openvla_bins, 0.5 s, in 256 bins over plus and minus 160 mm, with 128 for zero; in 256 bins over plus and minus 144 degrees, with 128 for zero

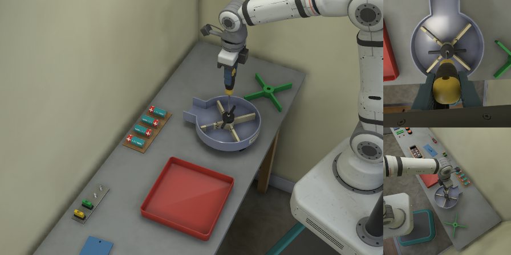R 118 -154 1474, 1 66 75, 42 -68 60, 31. Base. Camera 1268, 0 -66 -75

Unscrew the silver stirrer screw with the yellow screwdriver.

129 130 125 128 91 86 0 128 128 128
